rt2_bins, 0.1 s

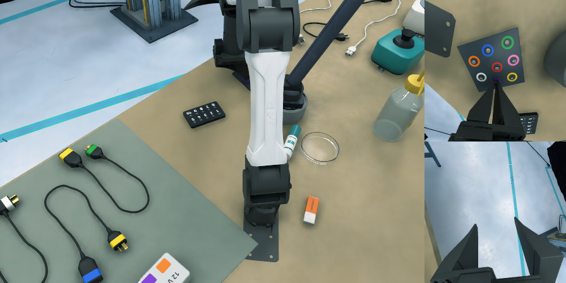R 311 -309 971, 64 9 -77, 59 -71 40, 75. L 100 -106 870, -1 -1 -100, -21 98 -1, 5. Camera 144 652 1506, 4 -63 -78, -100 -9 2

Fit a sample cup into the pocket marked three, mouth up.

0 128 128 128 128 128 128 0 128 130 133 128 128 130 243
